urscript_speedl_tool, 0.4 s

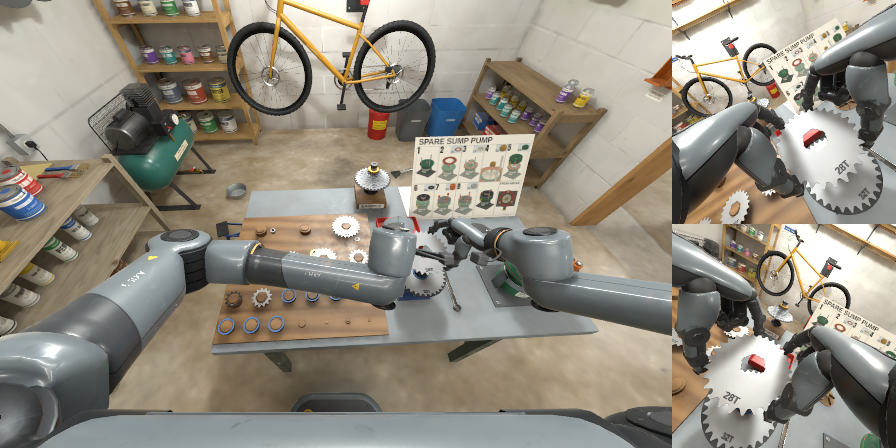R 263 501 337, -25 96 10, -10 -13 99, 54, tips 14 -3 123, 28 91 125, 6 44 71, -13 40 63. L 171 501 338, 25 97 9, -14 13 -98, 52, tips 14 1 124, 28 -91 125, 6 -44 71, -13 -40 63. Base. Head 0 50. Camera 707, 0 77 64, 100 0 0

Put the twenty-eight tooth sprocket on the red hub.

speedl(in_tool([-0.048, -0.019, 0.048, 0.00, 0.00, 0.00]), a=5) # right
rq_move(153) # right
set_thumb([0.000, 0.000, 0.000]) # right
set_index([0.000, 0.000, 0.000]) # right
set_middle([0.000, 0.000, 0.000]) # right
set_ring([0.000, 0.000, 0.000]) # right
speedl(in_tool([0.021, 0.008, 0.066, 0.00, 0.00, 0.00]), a=5) # left
rq_move(157) # left
set_thumb([0.000, 0.000, 0.000]) # left
set_index([0.000, 0.000, 0.000]) # left
set_middle([0.000, 0.000, 0.000]) # left
set_ring([0.000, 0.000, 0.000]) # left
set_base([0.000, 0.000, 0.000])
set_head([0.00, 0.00])
